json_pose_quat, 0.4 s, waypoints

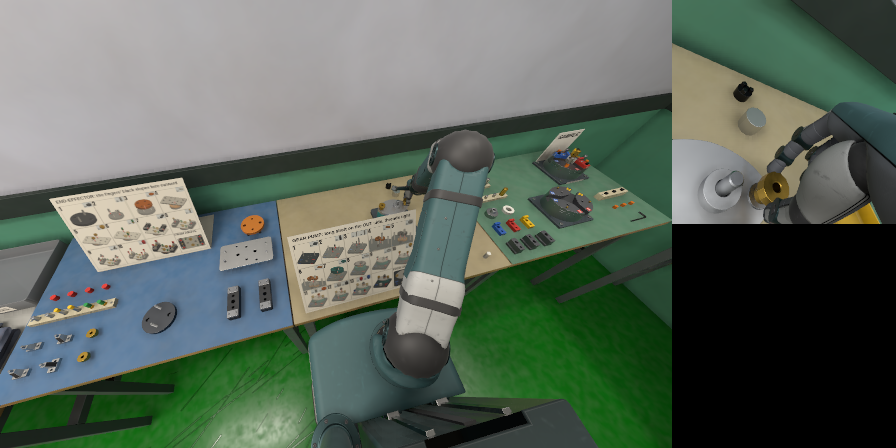R 615 -283 99, 0 1 -100, 87 -49 0, 9, tips 7 29 125, 23 62 125, 7 45 69. Base. Camera 13 158 818, 59 -12 -80, -20 -98 0
{"arm": {"position": [0.615, -0.283, 0.099], "rotation": [0.003, -0.862, -0.507, -0.003], "gripper": 0.009, "thumb": [0.007, 0.029, 0.125], "index": [0.023, 0.062, 0.125], "middle": [0.007, 0.045, 0.069]}, "base": [0.000, 0.000, 0.000]}

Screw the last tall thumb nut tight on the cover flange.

{"arm": {"gripper": 0.000, "thumb": [0.015, 0.027, 0.125], "index": [0.015, 0.065, 0.125]}}
